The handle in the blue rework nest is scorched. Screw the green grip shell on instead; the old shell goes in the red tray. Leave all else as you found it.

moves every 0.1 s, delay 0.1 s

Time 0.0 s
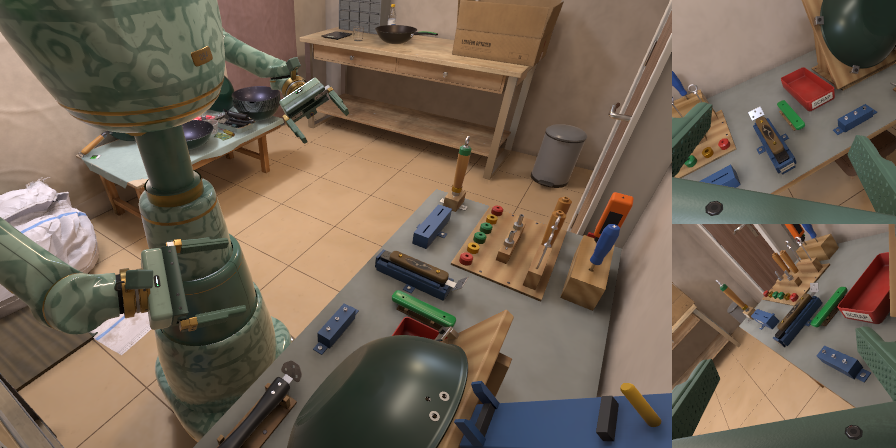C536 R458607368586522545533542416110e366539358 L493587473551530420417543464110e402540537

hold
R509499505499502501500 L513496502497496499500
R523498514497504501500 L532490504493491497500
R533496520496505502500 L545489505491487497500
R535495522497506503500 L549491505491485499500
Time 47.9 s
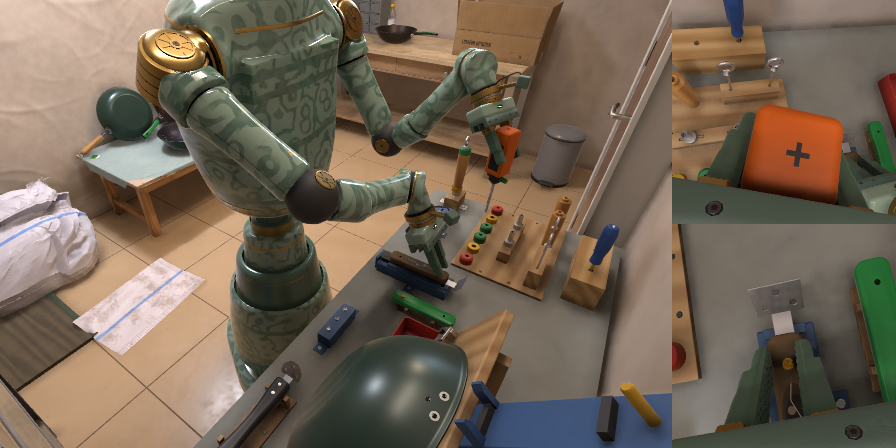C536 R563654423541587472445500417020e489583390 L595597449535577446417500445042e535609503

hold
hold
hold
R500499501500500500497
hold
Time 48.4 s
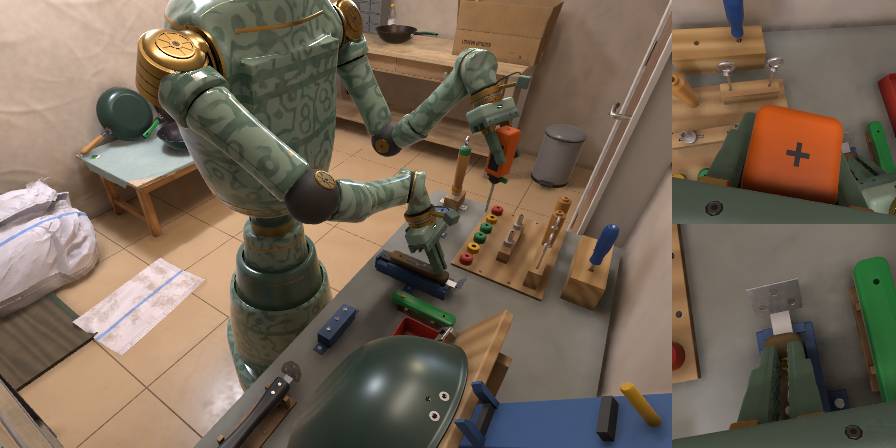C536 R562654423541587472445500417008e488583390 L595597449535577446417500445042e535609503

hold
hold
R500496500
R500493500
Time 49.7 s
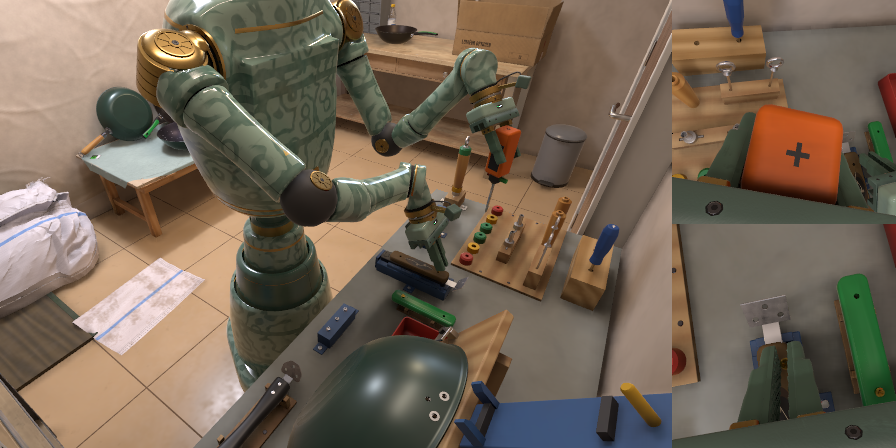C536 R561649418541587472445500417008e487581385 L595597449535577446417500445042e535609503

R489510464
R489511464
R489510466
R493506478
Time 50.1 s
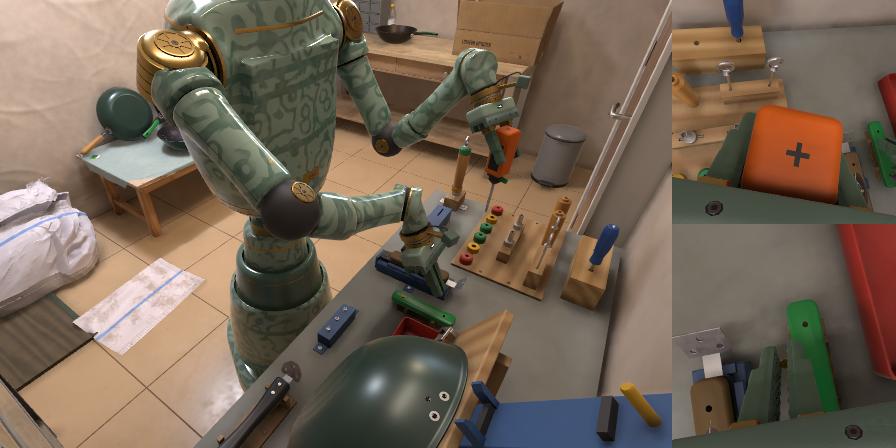C536 R557653402541587472445500417008e481580376 L595597449535577446417500445042e535609503

hold
hold
hold
R508501495
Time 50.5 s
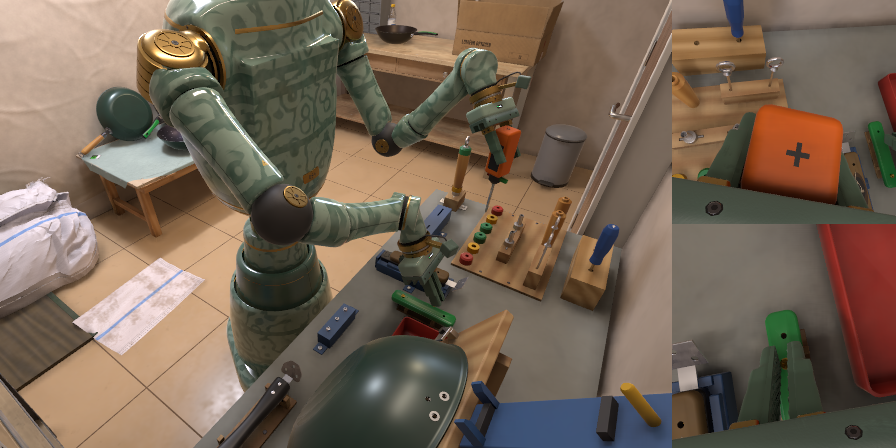C536 R556654399541587472445500417008e478580373 L595597449535577446417500445042e535609503

R516503489
R514505491
R507505496
R502505498
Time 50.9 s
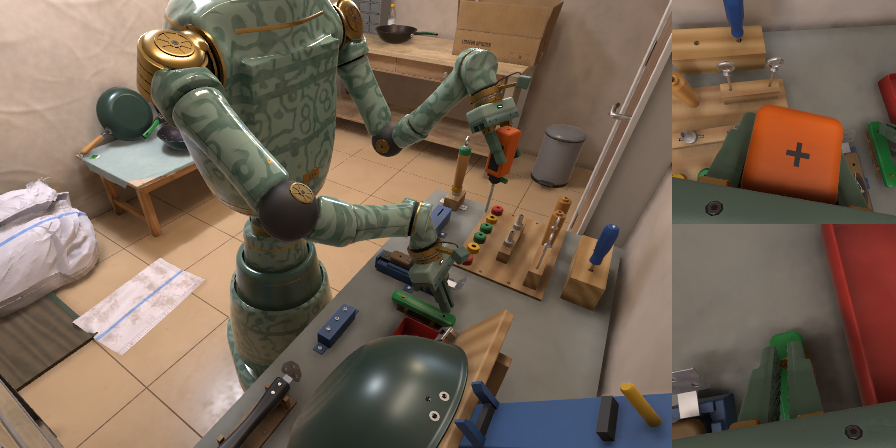C536 R561656396541587472445499417008e480580375 L595597449535577446417500445042e535609503

R500504500
R499504501
R499504500500500499500
R500504500
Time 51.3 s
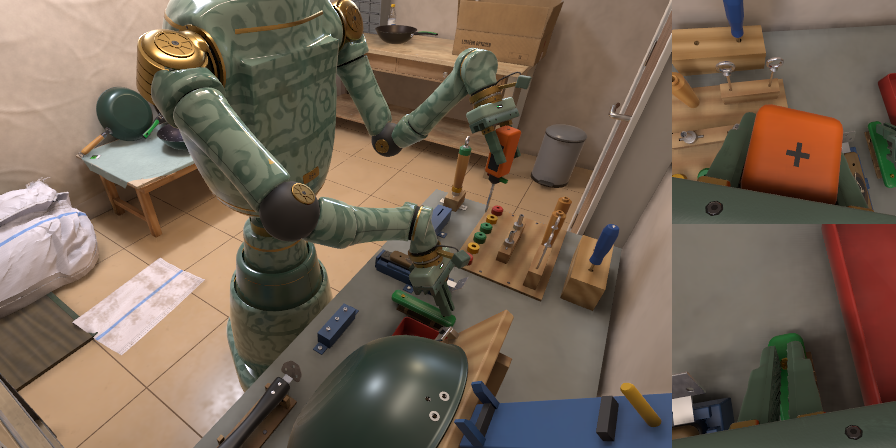C536 R561658395541587472445500417008e481581376 L595597449535577446417500445042e535609503

R500504500
hold
hold
hold
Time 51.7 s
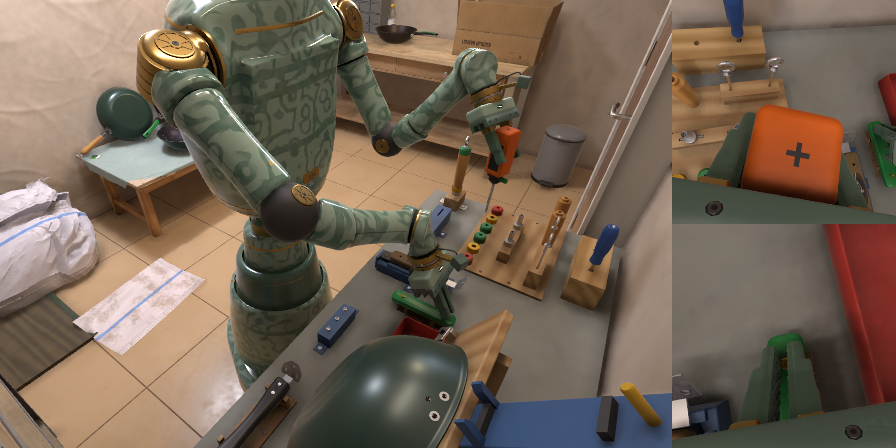C536 R561660395542587472445500417008e480582377 L595597449535577446417500445042e535609503

R499499500500500500514
hold
hold
hold
R500493500
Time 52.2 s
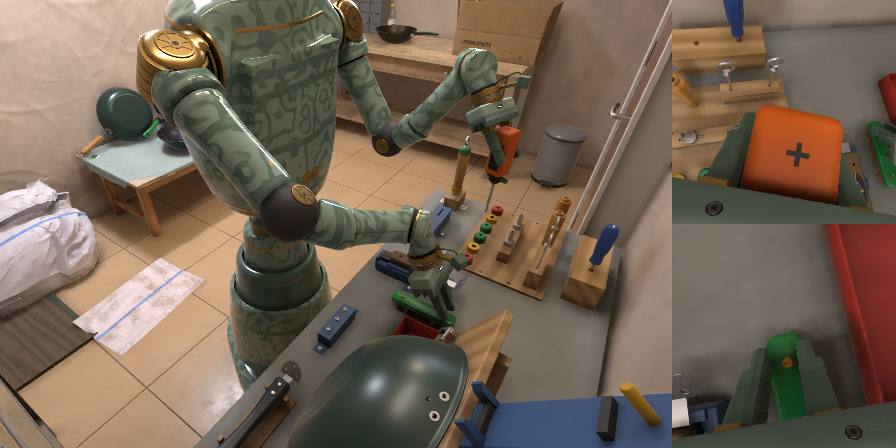C536 R561660395542587472445500417022e480582376 L595597449535577446417500445042e535609503

R500481500
R498473504
R496474509499500499500
R492480519498500498509
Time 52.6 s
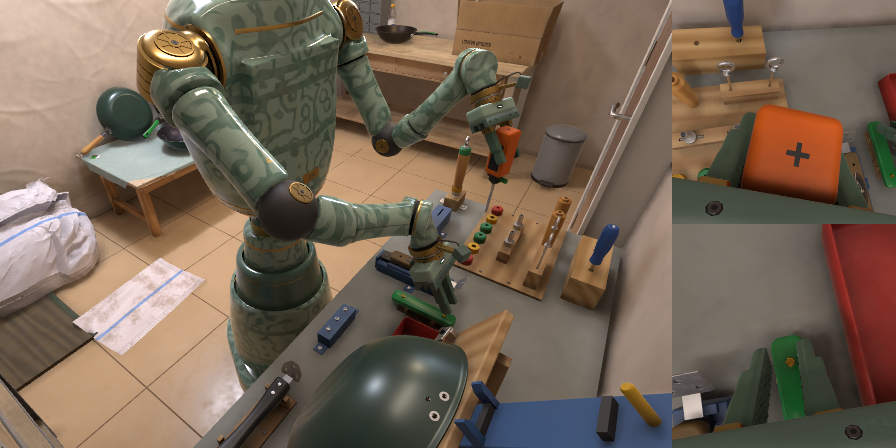C536 R561653396542586472445500417022e480579374 L595597449535577446417500445042e535609503

R488487531497500496500
R484493540496500495508
R482495543496500494500
R482494544496500494508e505513518
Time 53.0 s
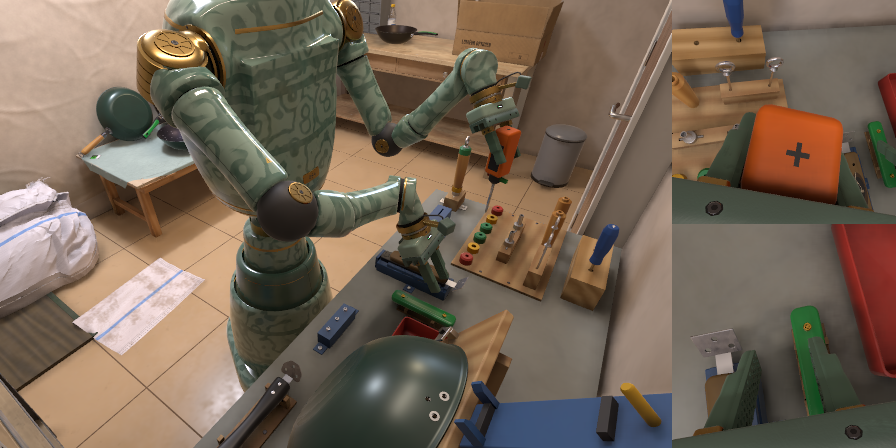C536 R556647408547583469445500417039e480580375 L595597449535577446417500445042e535609503

R483494545495499494500
R483494544495499495508
R482494544496500495500
R486495534497500495500
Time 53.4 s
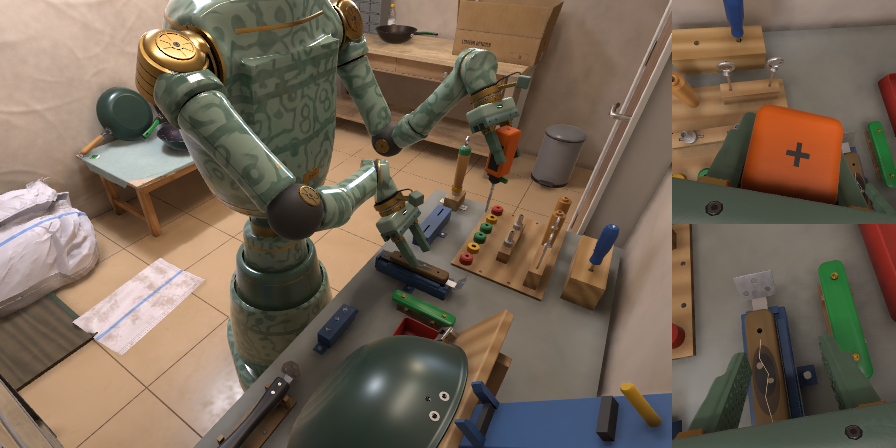C536 R549644426554576465445500416055e482587384 L595597449535577446417500445042e535609503

R493498517
hold
hold
hold
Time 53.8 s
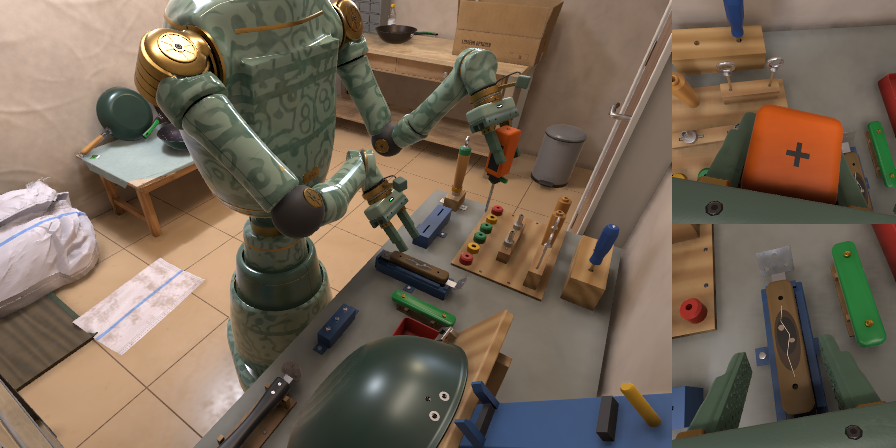C536 R545643435557573462445500417055e482591390 L595597449535577446417500445042e535609503

hold
R507509495504501506495
R514518489507502511500
R516521488509501512500
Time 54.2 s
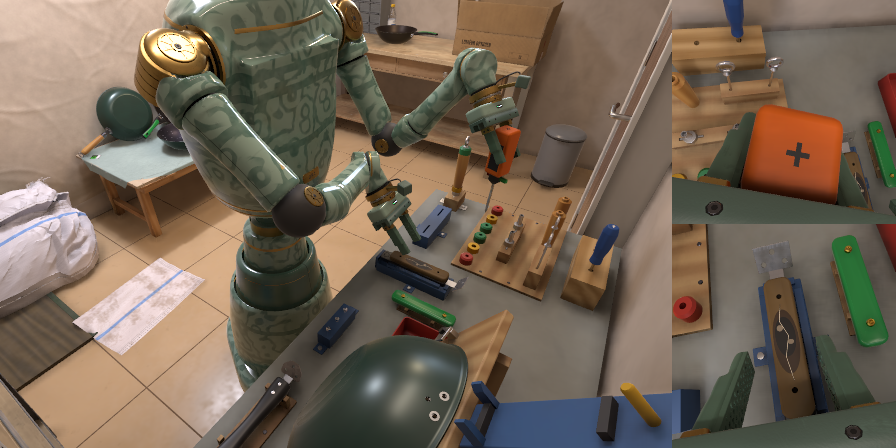C536 R547646434552577465444500417050e483590390 L595597449535577446417500445042e535609503

R514521490508501511500
R508519494505501507500
R503516497
R500510500
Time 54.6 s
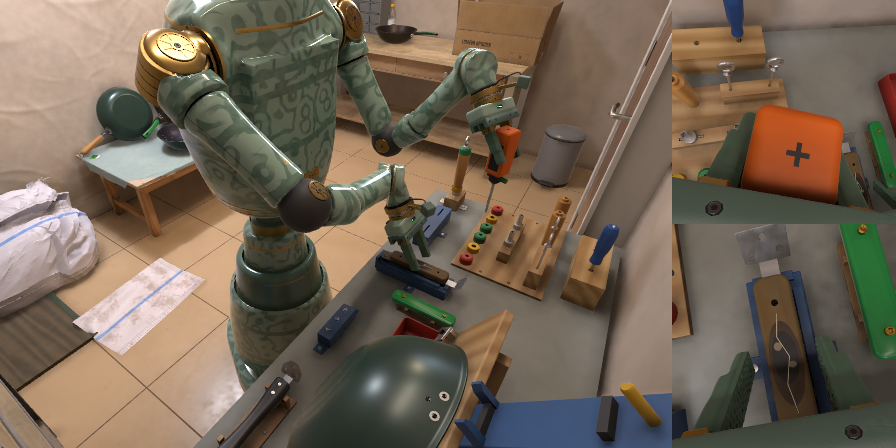C536 R552655430541587471443500418050e485588390 L595597449535577446417500445042e535609503

R500504500
hold
hold
R499499501500500500473
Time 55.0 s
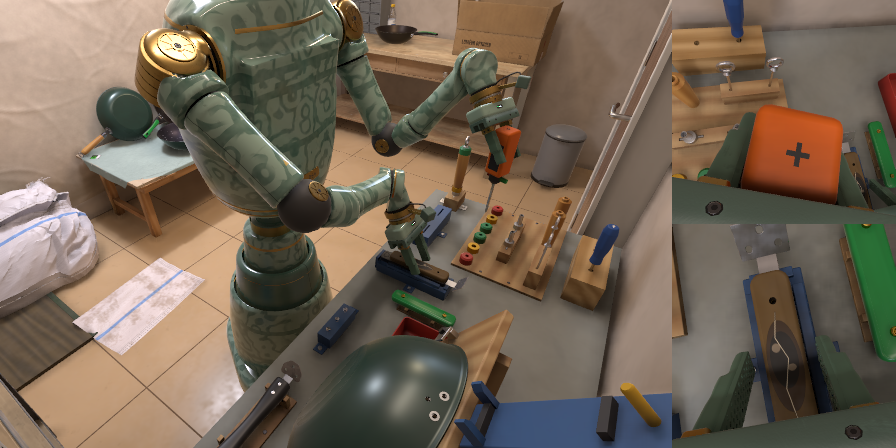C536 R552657430541586471443500418050e485589391 L595597449535577446417500445042e535609503

hold
hold
hold
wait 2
R499493500
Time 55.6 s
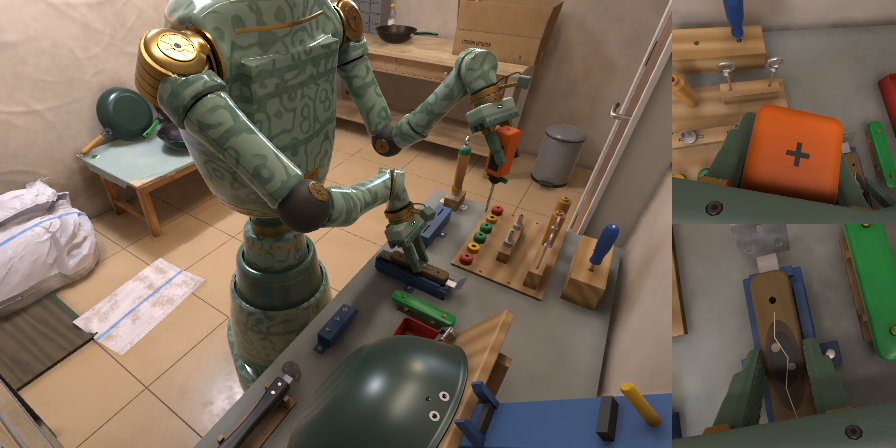C536 R552657430541586471443500418031e485589391 L595597449535577446417500445042e535609503

R499486500
R500476500
R500470498500500500500
R500475487
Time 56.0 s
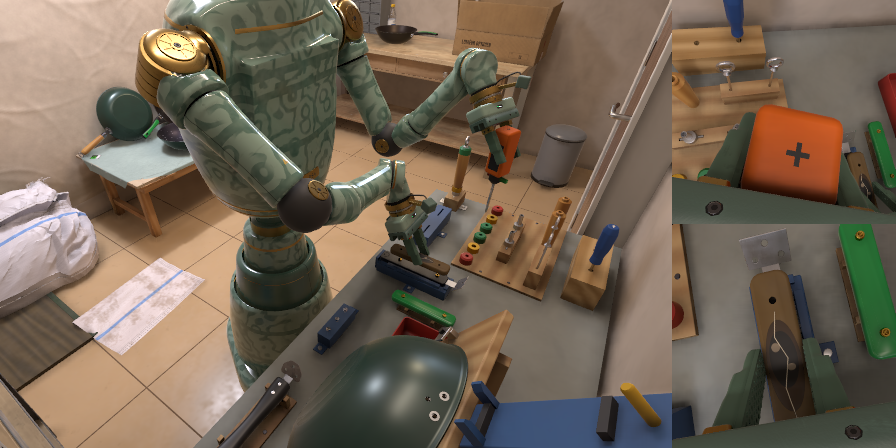C536 R552649430541586472443500417031e485587389 L595597449535577446417500445042e535609503

R500486475
R500496462
R500503453
R500506449e483489471
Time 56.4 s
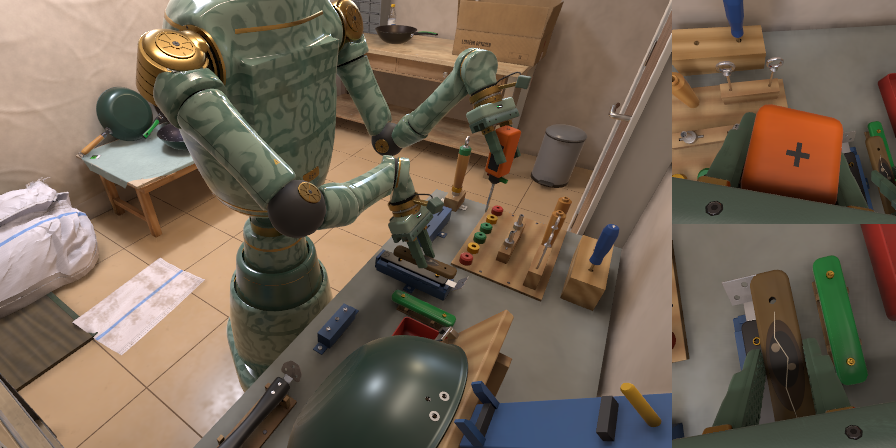C536 R552645418541587471444500417031e483583381 L595597449535577446417500445042e535609503

R499507448501500500500
R499507449
R500507449
R500507449
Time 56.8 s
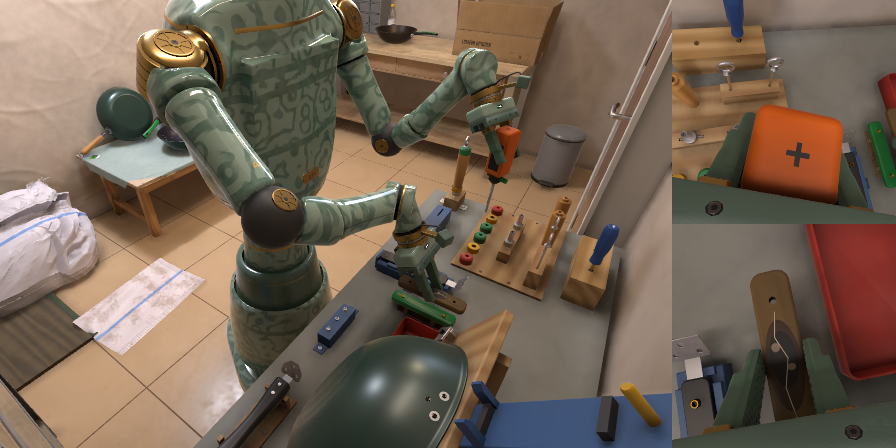C536 R553648396541587472444500417031e475579369 L595597449535577446417500445042e535609503

R499506449
R499506449
R500505453
R500503470
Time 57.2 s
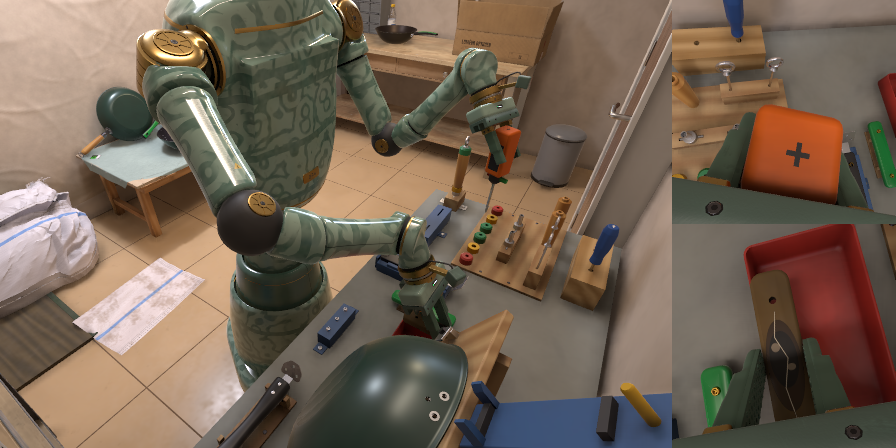C536 R553652374541587472444500417031e469576362 L595597449535577446417500445042e535609503

hold
R499499500
R499499501
R499502500
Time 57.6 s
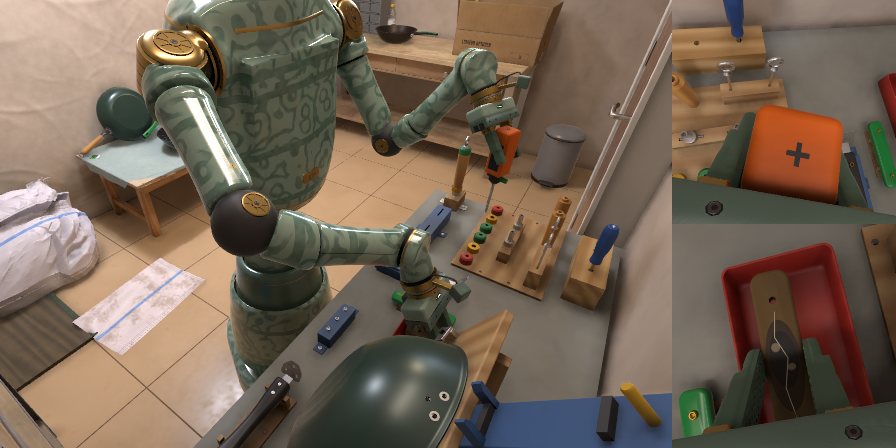C536 R553652369541587472444500417031e467575361 L595597449535577446417500445042e535609503

R497517502
R496531504
R497531503
R499522501500500499513
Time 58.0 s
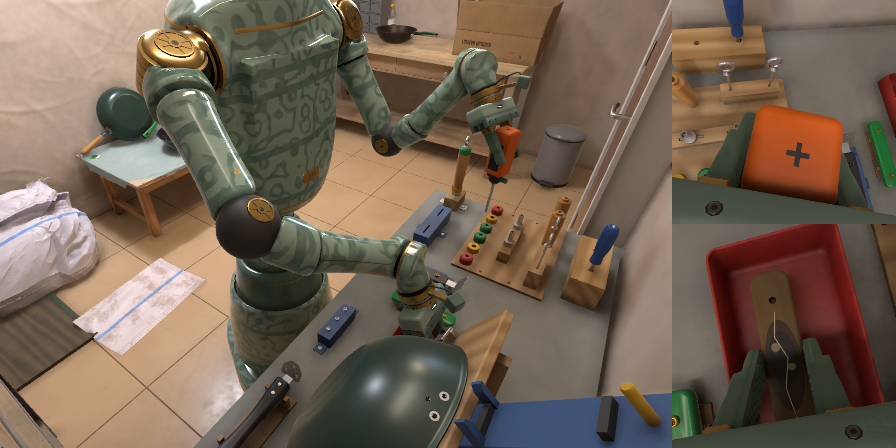C536 R552661369541587472444500417031e467579363 L595597449535577446417500445042e535609503

R499511501
hold
R499500500
hold
hold
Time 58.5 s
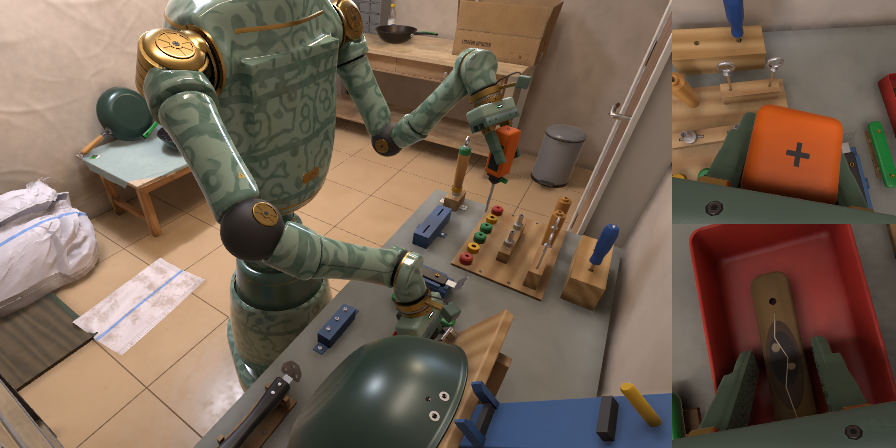C536 R552666369542587472444500417044e468582366 L595597449535577446417500445042e535609503

hold
R500480501
R499463502
R498460508499500499500e496481485
R496469517498500498504
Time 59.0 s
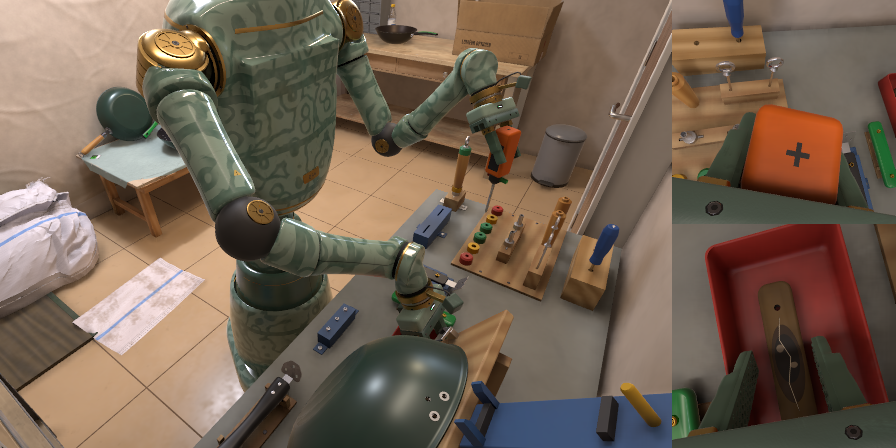C536 R552658370542586472444500417044e467579363 L595597449535577446417500445042e535609503

R493482533497500496500
R490493546495500494504
R489499553495500493500
R489500553495500493503
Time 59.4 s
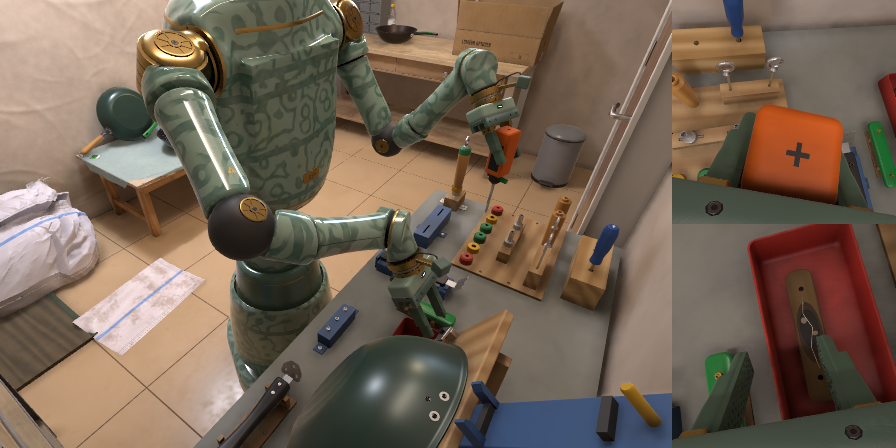C536 R549649382547582468444500417052e466578362 L595597449535577446417500445042e535609503

R489501553494500493500
R490500549494500493500
R493500532497500495500
hold
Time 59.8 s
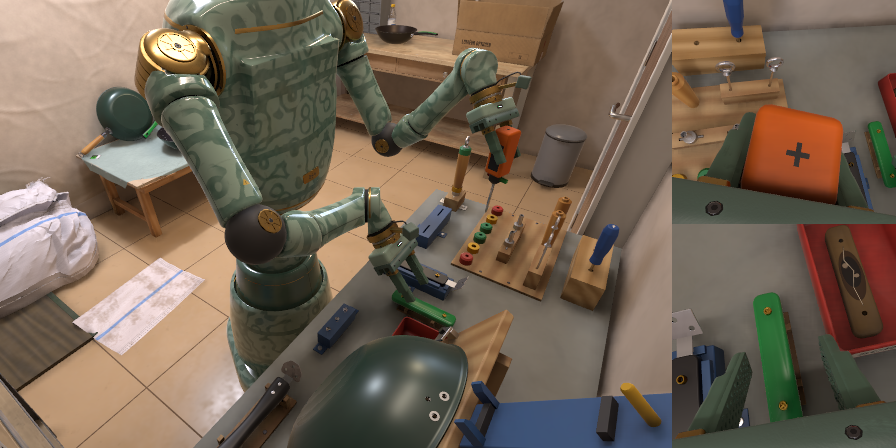C536 R545649404555574462443500418055e468589371 L595597449535577446417500445042e535609503

R499500501
hold
R501501499500500501495
R508509494503500506500
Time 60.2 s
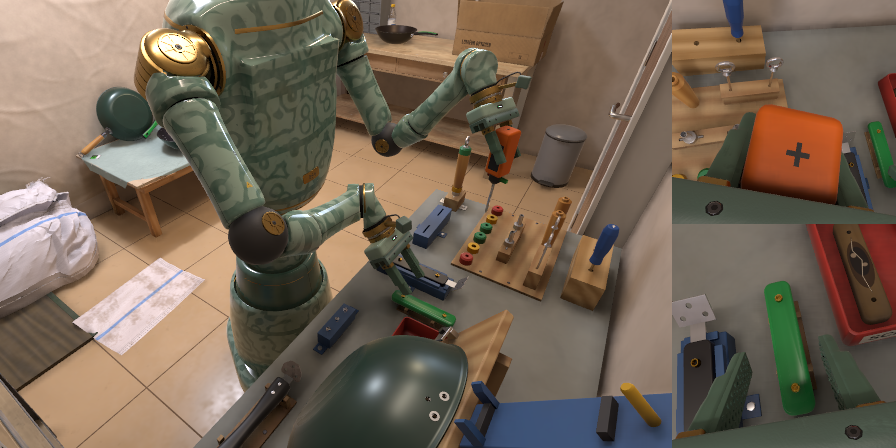C536 R544649407556573461443500418055e468590373 L595597449535577446417500445042e535609503

R515518489507500510500
R517521487509500512500
R515520489509500511500
R509518494506499507500
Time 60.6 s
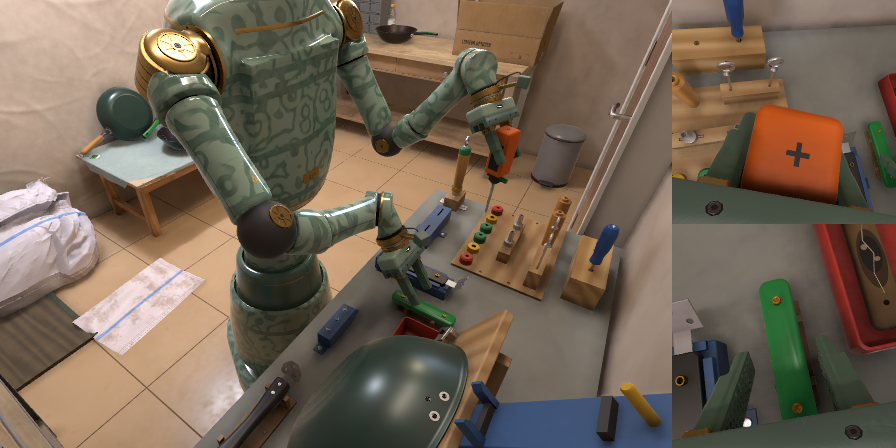C536 R549656403546582467443499418050e472587374 L595597449535577446417500445042e535609503

R504516497
R500510499500500500500
R499504500
hold
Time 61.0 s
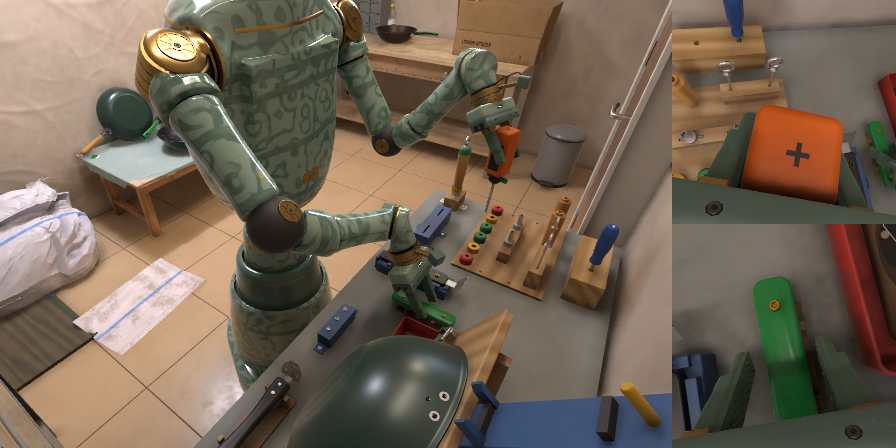C536 R552663402541587472444500417050e475587376 L595597449535577446417500445042e535609503

hold
R500500500500500500473
hold
hold
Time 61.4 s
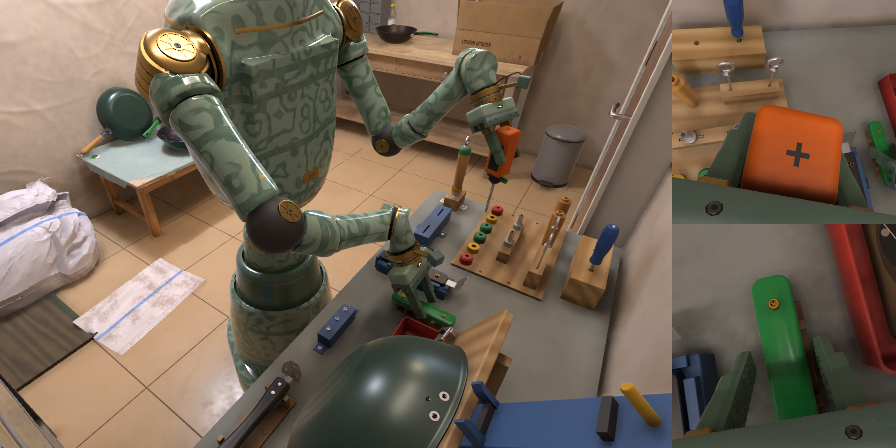C536 R552663402541587472444500417032e475588376 L595597449535577446417500445042e535609503

hold
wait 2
R499493500
R499486500
R500479501
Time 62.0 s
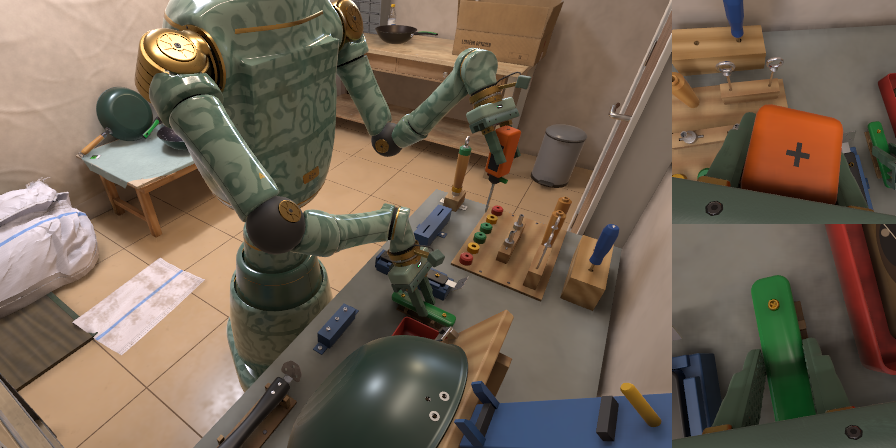C536 R552663402541587472444500417031e475587376 L595597449535577446417500445042e535609503

R500475503
R498479512
R496486521
R495494531
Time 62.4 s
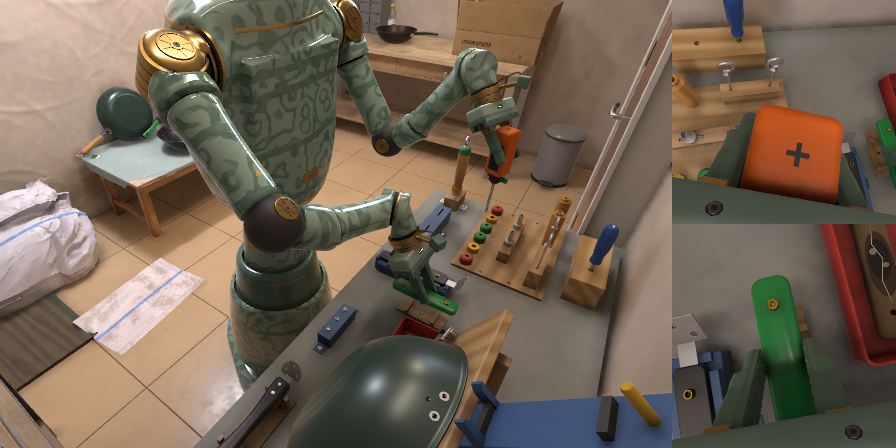C536 R551654404541587472444500417031e475585373 L595597449535577446417500445042e535609503

R494499537
R493501540
R494501537e510507520
R496501523
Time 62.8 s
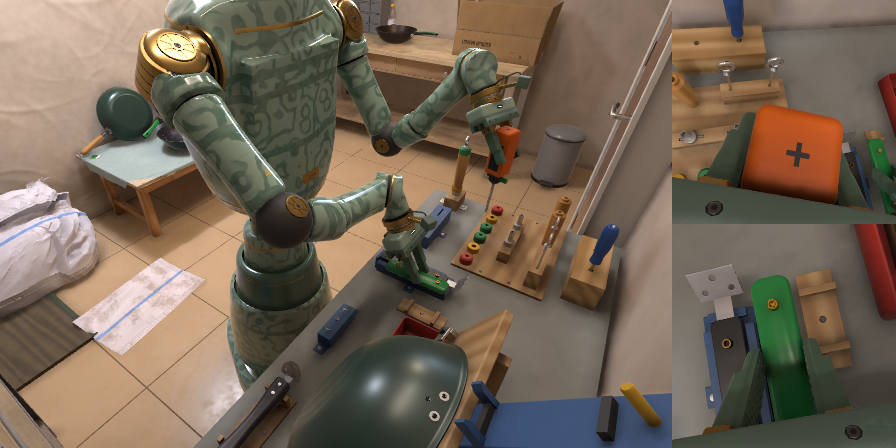C536 R549652418541587472444500417031e478588380 L595597449535577446417500445042e535609503

R498500508
hold
hold
hold
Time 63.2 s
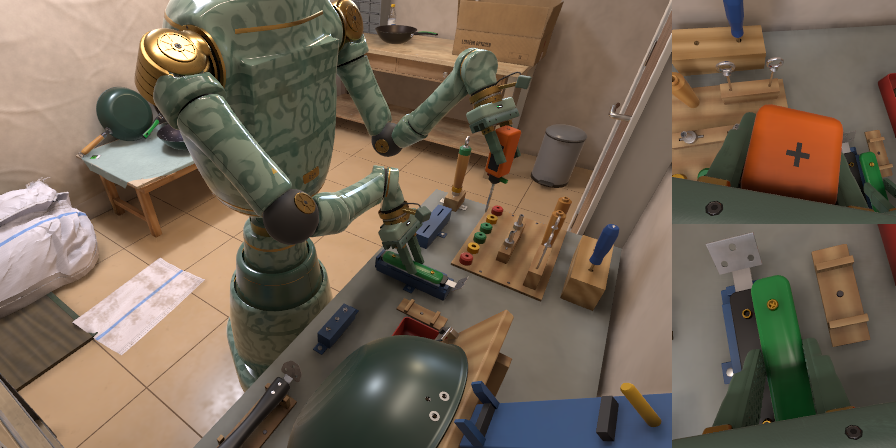C536 R548653424541587472444500417031e480589384 L595597449535577446417500445042e535609503

hold
R509502509
R517504517
R514505515
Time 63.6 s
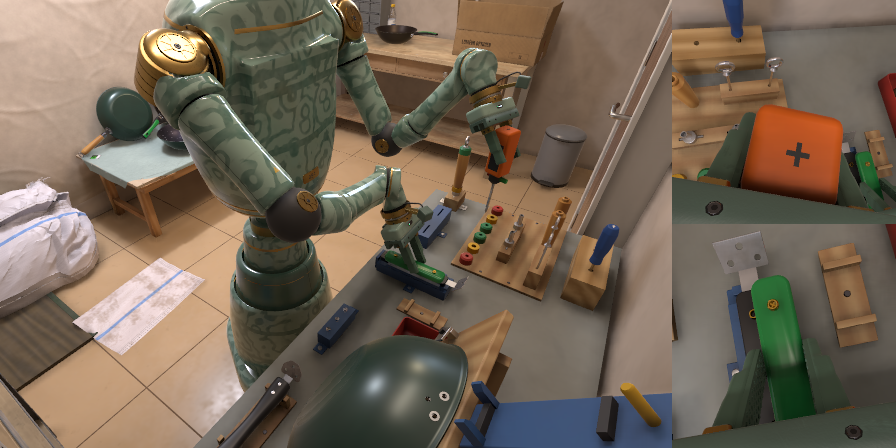C536 R551653426541587472444500417031e481589385 L595597448535577446417500445042e535609503

R506505507
R500504501
R499504500
R499504500
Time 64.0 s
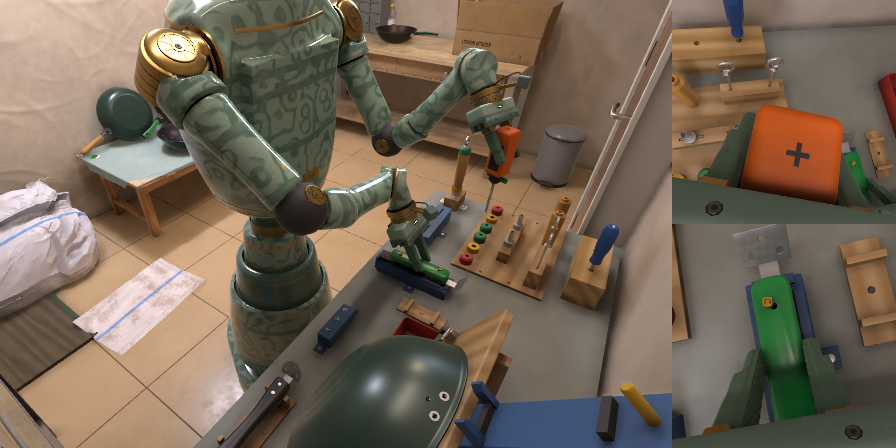C536 R553656429541587472444500417031e484590391 L595597449535577446417500445042e535609503

R499504500
R499504500
R499504500
hold
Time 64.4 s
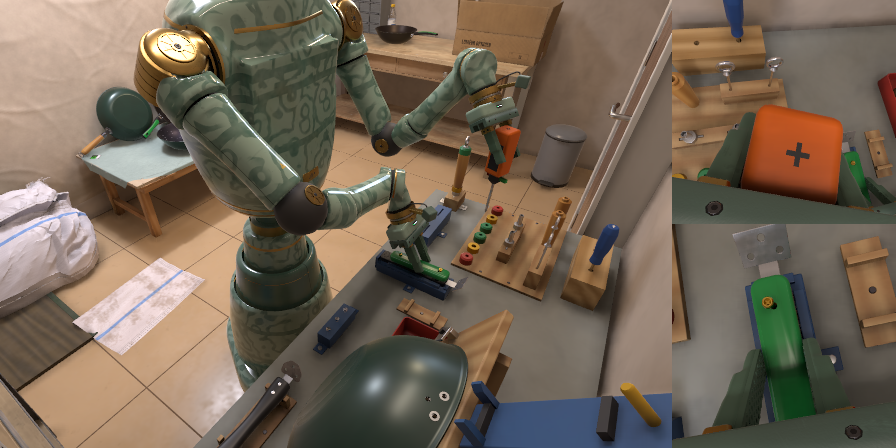C536 R553656429542586471443500418031e484590391 L595597449535577446417500445042e535609503

hold
R499501500
R499499500
R499496500
R499494501
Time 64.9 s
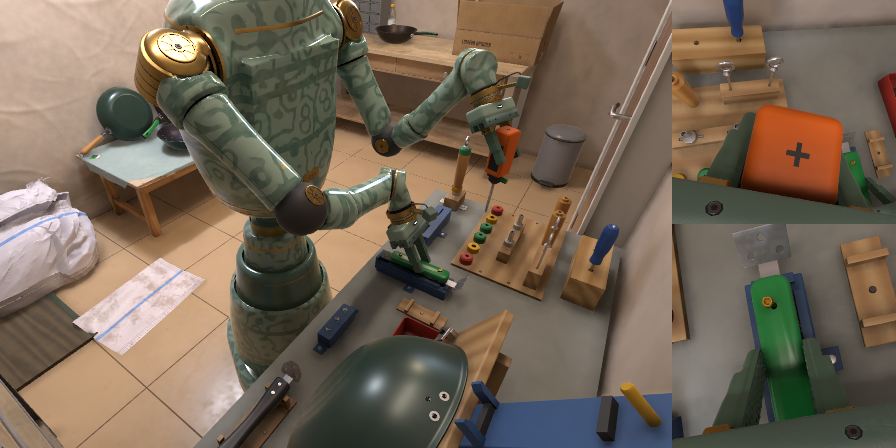C536 R553656429542586472444500417031e484590391 L595597449535577446417500445042e535609503

R499495500
hold
hold
hold
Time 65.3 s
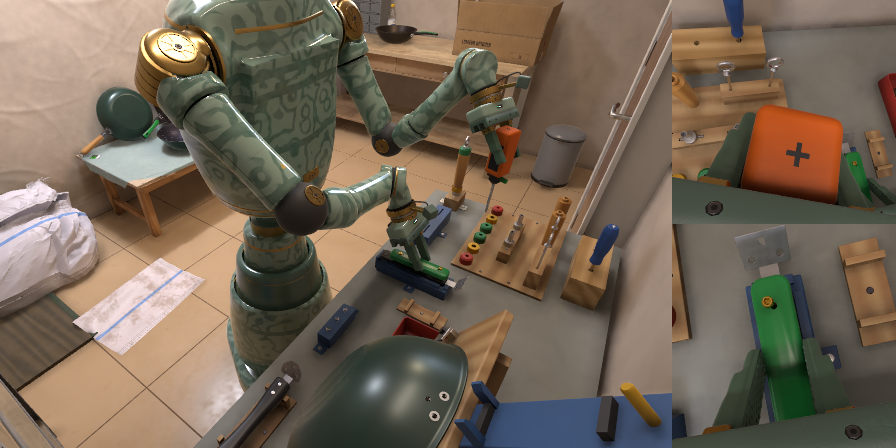C536 R553655429541587472444500417031e484590390 L595597449535577446417500445042e535609503

R500501500
R500503500
R500504501
R500503500500500500513
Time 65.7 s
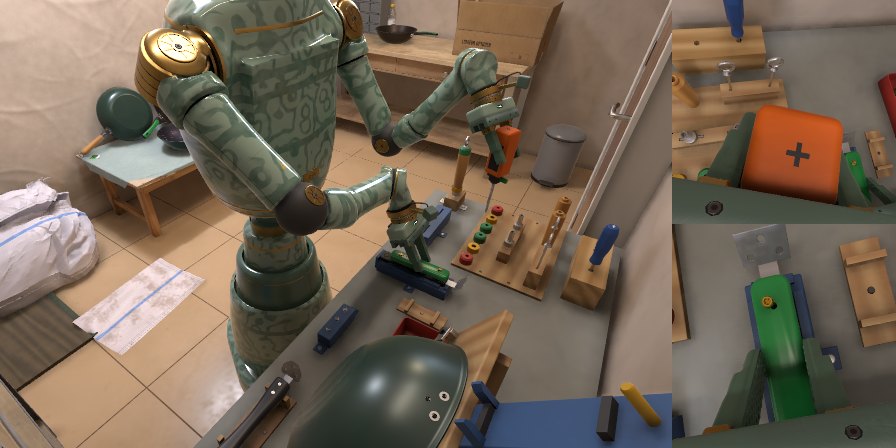C536 R553656429541587472444500417031e484590391 L595597449535577446417500445042e535609503

R499502500
hold
hold
R500498500
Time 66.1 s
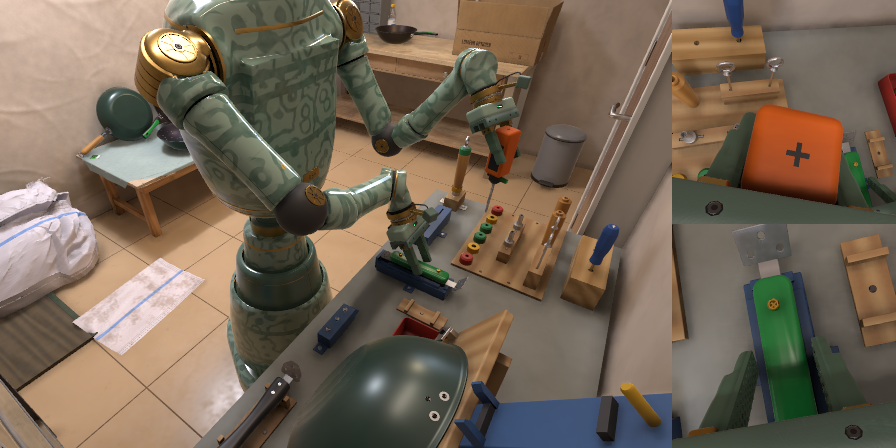C536 R553657429541587472444500417044e483590391 L595597449535577446417500445042e535609503

R501488500
R503479498500500501490
R510483494504500506500
R518492490508500511481
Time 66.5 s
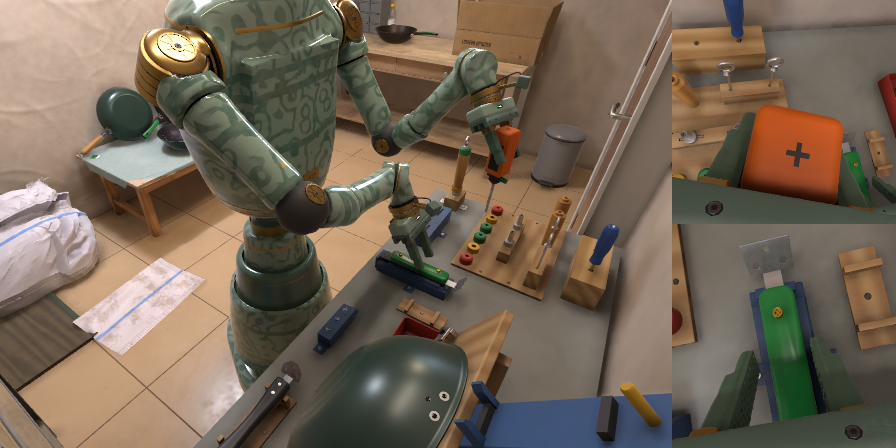C536 R554651429540588473444500417034e484589390 L595597449535577446417500445042e535609503

R522497488510501514500
R522497488510501513500
R514497492506500508500
hold
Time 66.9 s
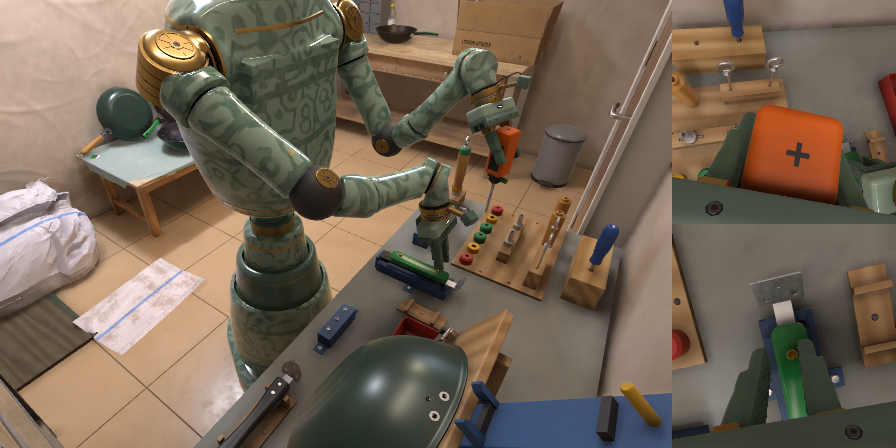C536 R563650423522596484443500418023e490583392 L595597449535577446417500445042e535609503

hold
hold
R497496501496500494508
R495493503492500488516
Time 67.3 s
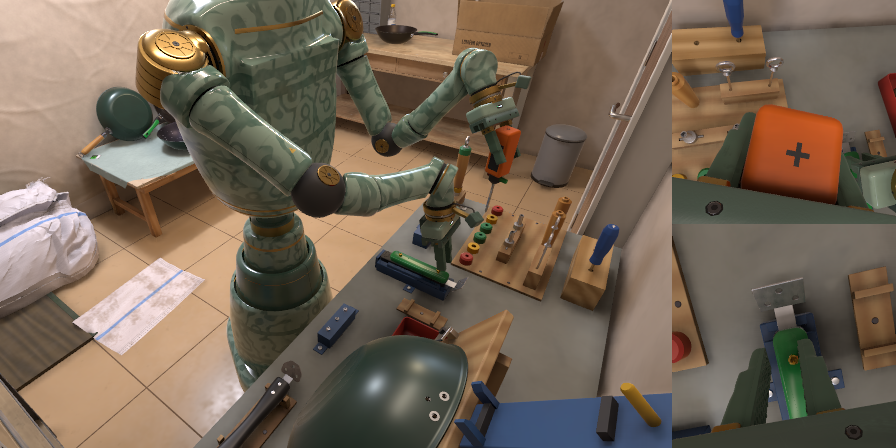C536 R564650423522596484444499417023e491582393 L595597449535577446417500445042e535609503

R494491503490500485500
R494490503490499485509
R494489503489499485500
R494489504489499485508 L497500498
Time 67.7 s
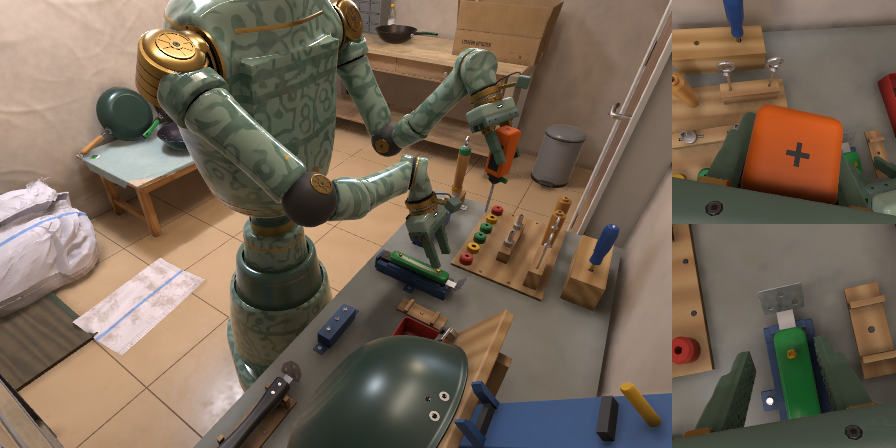C536 R561646424542586472444500417048e487584389 L595597449535577446417500445042e535609503

R494489504490500486500 L483504487
R494489504490500486508 L468509474
R493488504489499485500 L460512467
R493488504489499485509e496507503 L459512465
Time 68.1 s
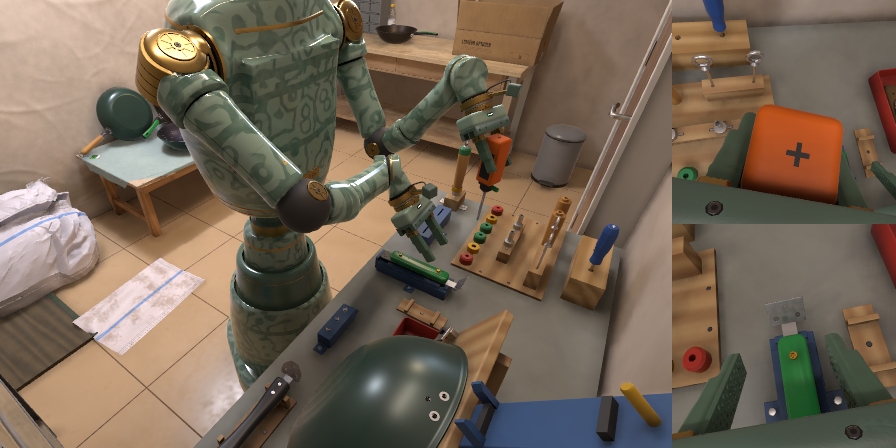C536 R559641426559570460444500417064e485587389 L587600441535577446417500445042e530611500

R494488504490499485500 L460512466
R494488504490499485508 L461512467e471504490
R493487504490500485500 L464511469500500500500e485503502
R494487505489500485509 L469513472e496503508
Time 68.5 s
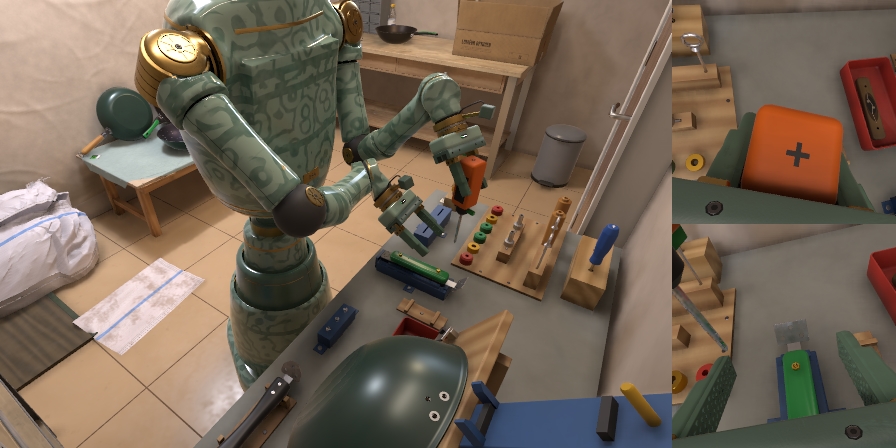C536 R556635428573548452445500417081e483591390 L570606427535577446417500445042e515613493

R494487506489499486500 L477515477e494503505
R493488505490499487500 L484516482e493503503
R495492503494500491500 L491509490e496501502
R498497501498500496500 Le500501502
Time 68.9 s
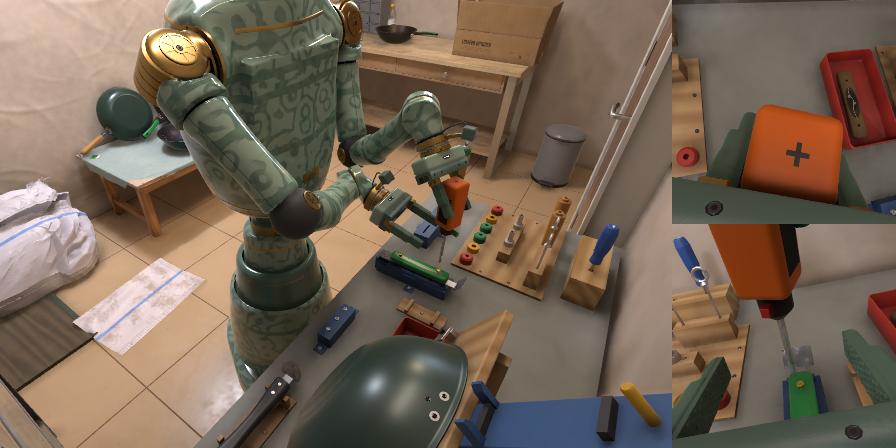C536 R553630429581526447445500417090e481595394 L561613417535577446417500445042e512614495

hold
R500500500 L501499501
R500500500500499500500
R501500497500493499500 L500499500500500499500
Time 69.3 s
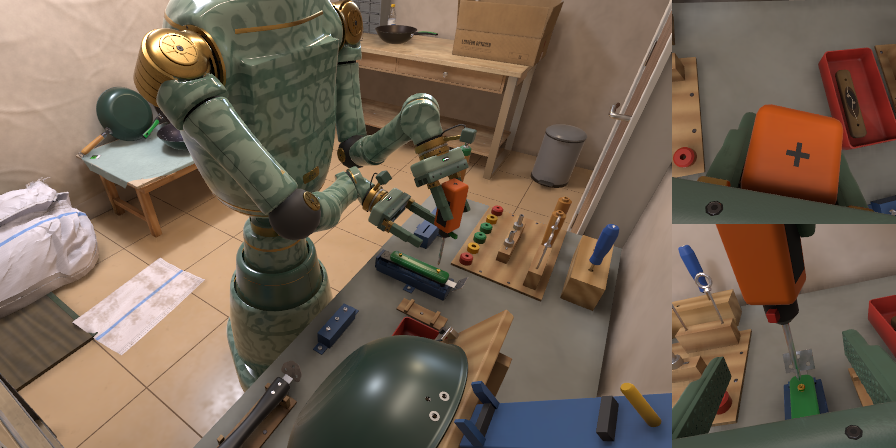C536 R553630430581524447445500416090e480595394 L561613417535577446417499445042e512615495

R502499494500486498500
R502499492500482498500 L499499500
R502499492500481498500
R502499492500481497500
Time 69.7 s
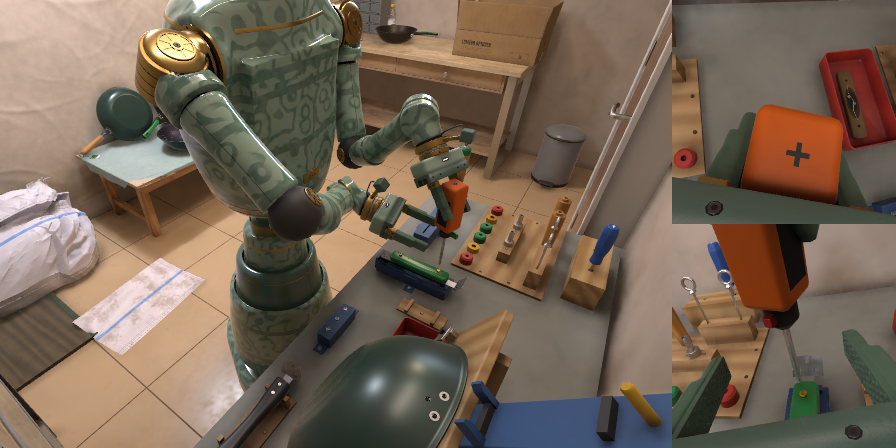C536 R554630428591521465464501407090e482589386 L561613417536576446417500445042e512615495

R501499493500482497500
R501499493500482498500e497479477
R502499494500482498500e490484477
R502498495500481497500e488487478
